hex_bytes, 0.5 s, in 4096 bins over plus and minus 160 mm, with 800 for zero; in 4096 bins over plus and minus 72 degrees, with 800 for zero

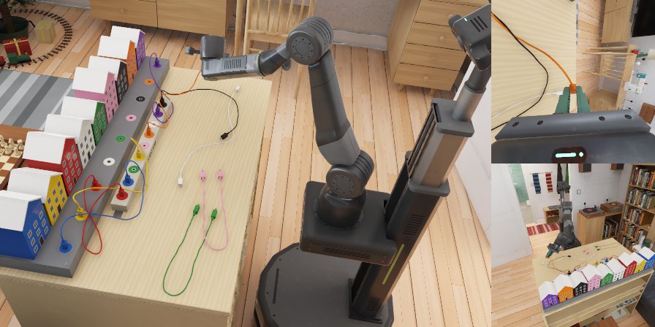R -26 957 1469, 8 72 69, 2 -70 72, 12. Base. Camera 1962, 5 70 71, 100 -7 0

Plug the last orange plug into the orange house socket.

9FA8CA7F7939B17992FFF800800800
